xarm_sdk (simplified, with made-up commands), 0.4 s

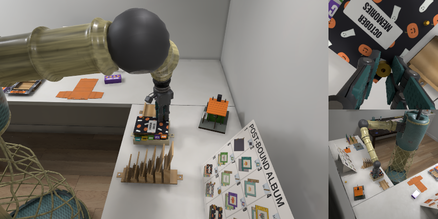R 697 -344 938, 0 0 -100, 36 93 0, 22. Base. Camera 178 -928 1603, 52 58 -63, 73 -68 -1
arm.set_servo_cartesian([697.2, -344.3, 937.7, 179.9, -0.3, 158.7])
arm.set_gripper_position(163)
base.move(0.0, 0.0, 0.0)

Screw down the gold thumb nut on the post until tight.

arm.set_servo_cartesian([697.4, -344.0, 938.2, 180.0, 0.1, 110.4])
arm.set_gripper_position(142)
base.move(0.1, 0.0, 0.0)
